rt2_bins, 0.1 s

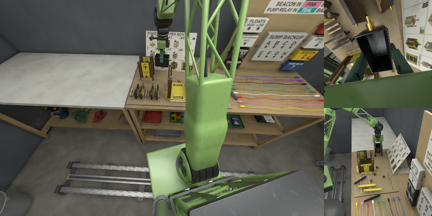R 739 -12 174, 2 1 -100, 91 -42 2, 57. Camera 11 177 599, 57 -15 -81, -25 -97 0

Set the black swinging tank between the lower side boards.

0 124 127 145 128 128 129 143
